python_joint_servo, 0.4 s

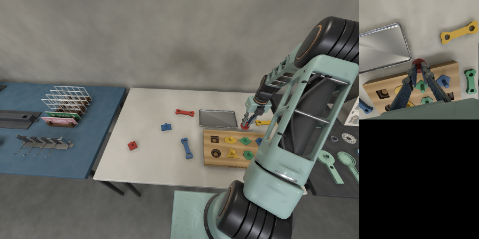R joints 27 47 6 95 -7 37 -19, 519 -208 81, 1 -1 -100, 2 -100 1, 15. Torso joints 362. Base. Camera -5 140 751, 61 4 -79, 7 -100 0
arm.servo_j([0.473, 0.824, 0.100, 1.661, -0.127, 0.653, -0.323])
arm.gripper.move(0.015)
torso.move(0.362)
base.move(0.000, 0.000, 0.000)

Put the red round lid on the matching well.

arm.servo_j([0.397, 0.607, 0.097, 1.998, -0.116, 0.540, -0.233])
arm.gripper.move(0.012)
